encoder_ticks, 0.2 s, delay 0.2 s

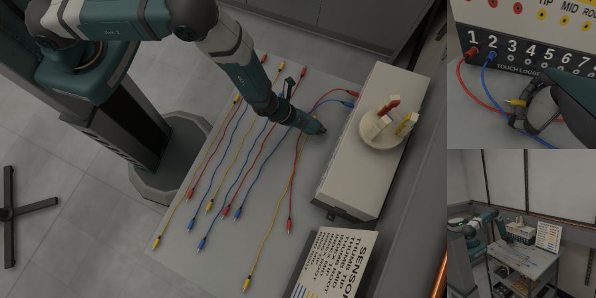R joints -8 74 90 -29 41, 674 117 -4, 19 43 -88, 91 -41 0, 5, tips 18 30 106, 19 57 107, 7 43 74. Torso joints 809. Base. Camera 642 -305 945, -22 25 -94, 94 33 -13
1960,2886,3075,1717,2519,5,18,30,106,19,57,107,7,43,74,809,0,0,2048

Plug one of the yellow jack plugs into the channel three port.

1960,2894,3069,1716,2519,0,20,52,95,23,40,96,7,43,70,809,0,0,2048
